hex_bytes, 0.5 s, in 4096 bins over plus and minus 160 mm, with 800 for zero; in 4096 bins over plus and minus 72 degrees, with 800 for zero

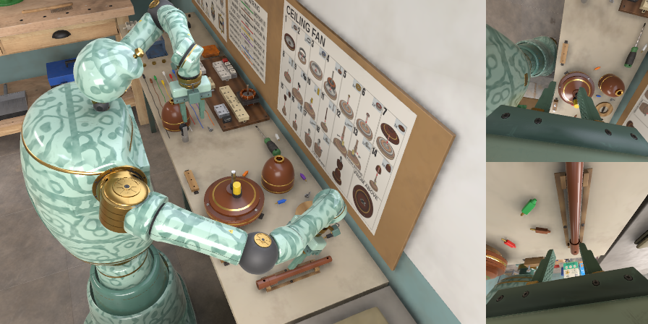R 122 1034 673, -50 84 -22, 47 5 -88, 46. L -155 781 1009, -1 100 2, 94 1 34, 42. Base. Camera 1103, 0 70 72, 100 1 0

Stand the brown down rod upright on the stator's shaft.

8538D18558177CB88E9438008008008008008009E0800800800
